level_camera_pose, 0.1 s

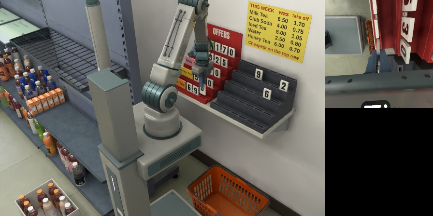R 143 910 1448, 0 100 -1, 74 0 67, 5. Base. Camera 1016, -4 58 81, 100 7 0
R536728612500600499574500567005 B500500500

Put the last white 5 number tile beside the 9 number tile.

R536728612500600499574500567000
